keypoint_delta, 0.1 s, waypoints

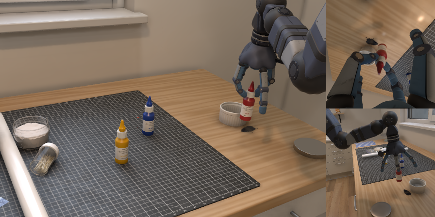R 268 398 994, -2 99 12, -98 0 -18, 18, tips 0 -18 146, 90 0 145, 0 16 146, -90 0 145. Base. Camera 1398, 3 42 91, 100 -6 0

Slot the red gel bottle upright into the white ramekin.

R528499514490499497518500505t500512494i500500500m500482491r500500500
